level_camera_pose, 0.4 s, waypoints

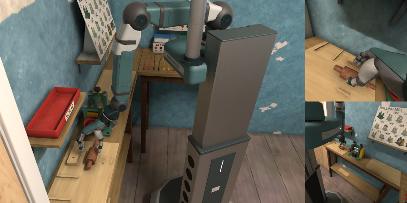R -242 821 795, -4 93 -37, -100 -2 6, 52, tips 15 13 125, 24 80 125, 6 80 126. Base. Camera 890, 1 58 81, 100 -2 0
R439705449496593463400498506052t500500500i500500500m500500500 B500500500

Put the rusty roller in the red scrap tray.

R439711449496593463400498506051i500500501
